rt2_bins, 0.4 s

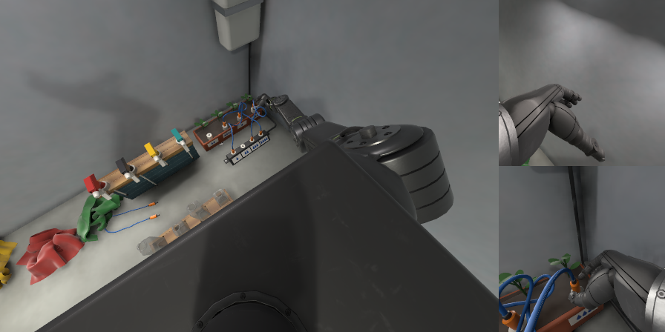R 627 -423 113, 47 54 -69, 74 -67 -1, 15, tips 13 20 104, 13 59 106, 5 37 60, -8 34 54, -18 33 48. L 435 281 710, 77 -56 -31, -60 -80 -3, 81, tips 13 10 103, 18 -89 104, 3 -89 105, -11 -90 102, -24 -88 86. Base. Head -34 66. Camera 103 -33 783, 34 -23 -91, -56 -83 0

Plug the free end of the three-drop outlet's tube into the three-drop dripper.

0 127 129 141 114 140 127 210 127 128 128 128 128 128 128 128 129 128 128 129 128 128 130 128 128 128 128 128 128 0 128 128 128 128 128 128 128 128 128 128 128 128 128 128 128 128 128 128 128 128
